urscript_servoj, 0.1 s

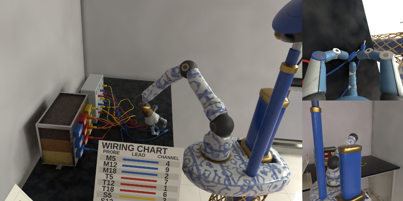R joints 72 56 39 101 -55 74 -123, 277 -327 10, -52 -2 -85, -43 87 24, 24, tips 0 -20 133, 18 10 132, -17 10 132. Torso joints 569. Base. Camera 595 962 990, -16 -85 -50, -99 15 7
servoj([1.2491, 0.9699, 0.6880, 1.7630, -0.9532, 1.2932, -2.1414])
rq_move(212)
set_thumb([0.000, -0.020, 0.133])
set_index([0.018, 0.010, 0.132])
set_middle([-0.017, 0.010, 0.132])
set_torso([0.569])
set_base([0.000, 0.000, 0.0000])

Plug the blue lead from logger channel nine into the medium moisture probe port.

servoj([1.2426, 0.9847, 0.6786, 1.7582, -0.9609, 1.2838, -2.1358])
rq_move(228)
set_thumb([0.000, -0.015, 0.133])
set_index([0.014, 0.008, 0.132])
set_middle([-0.013, 0.008, 0.132])
set_base([0.000, 0.000, -0.0001])
